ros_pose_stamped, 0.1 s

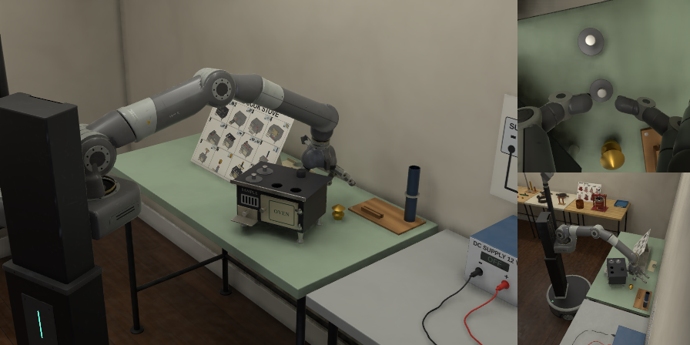R 761 -299 59, 17 16 -97, 82 -57 5, 28, tips 0 -26 158, 30 122 160, 0 24 160, -30 124 157. Base. Camera -1129 -1229 1057, 78 47 -41, 52 -86 0
pose: {position: {x: 0.7610, y: -0.2995, z: 0.0591}, orientation: {x: -0.878, y: -0.464, z: -0.111, w: 0.032}}
gripper: {position: 0.0275}
thumb: {thumb_x: 0.0000, thumb_y: -0.0264, thumb_z: 0.1580}
index: {index_x: 0.0303, index_y: 0.1218, index_z: 0.1596}
middle: {middle_x: 0.0000, middle_y: 0.0244, middle_z: 0.1597}
ring: {ring_x: -0.0303, ring_y: 0.1242, ring_z: 0.1570}
base: {forward: 0.0000, left: 0.0000, turn_left: 0.000}

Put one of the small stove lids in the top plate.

pose: {position: {x: 0.7612, y: -0.2994, z: 0.0546}, orientation: {x: -0.879, y: -0.463, z: -0.112, w: 0.031}}
gripper: {position: 0.0274}
index: {index_x: 0.0303, index_y: 0.1253, index_z: 0.1562}
middle: {middle_x: 0.0000, middle_y: 0.0245, middle_z: 0.1596}
ring: {ring_x: -0.0303, ring_y: 0.1235, ring_z: 0.1576}
base: {forward: -0.0002, left: 0.0000, turn_left: 0.001}
